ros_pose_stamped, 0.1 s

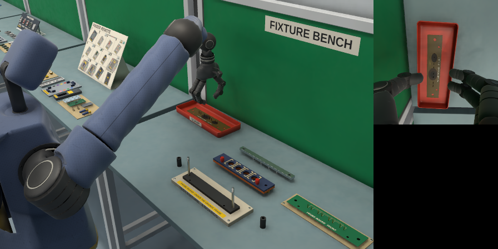R 843 248 116, 1 1 -100, -100 -8 -1, 53, tips 0 -38 163, 15 38 164, -15 38 164. Base. Camera -37 -1177 927, 41 77 -49, 87 -50 -5
pose: {position: {x: 0.8433, y: 0.2482, z: 0.1156}, orientation: {x: -0.736, y: 0.677, z: -0.001, w: 0.004}}
gripper: {position: 0.0535}
thumb: {thumb_x: 0.0000, thumb_y: -0.0382, thumb_z: 0.1625}
index: {index_x: 0.0152, index_y: 0.0379, index_z: 0.1643}
middle: {middle_x: -0.0152, middle_y: 0.0377, middle_z: 0.1643}
base: {forward: 0.0000, left: 0.0000, turn_left: 0.000}

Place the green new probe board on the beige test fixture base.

pose: {position: {x: 0.8418, y: 0.2231, z: 0.1305}, orientation: {x: -0.736, y: 0.677, z: 0.000, w: 0.003}}
gripper: {position: 0.0536}
thumb: {thumb_x: 0.0000, thumb_y: -0.0385, thumb_z: 0.1630}
index: {index_x: 0.0152, index_y: 0.0381, index_z: 0.1644}
middle: {middle_x: -0.0152, middle_y: 0.0372, middle_z: 0.1642}
